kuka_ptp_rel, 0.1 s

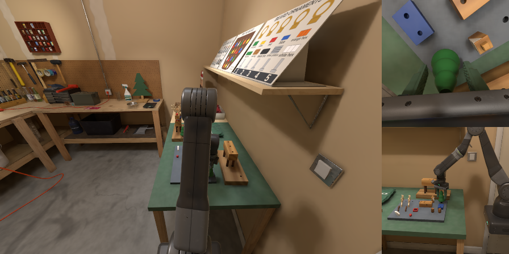R joints 9 38 94 0 48 111, 505 -133 72, 0 0 -100, 87 -49 0, 60. Torso joints 483. Base. Camera -77 -2 693, 88 -2 -47, -2 -100 0

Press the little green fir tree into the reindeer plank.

GRIP(19.8)
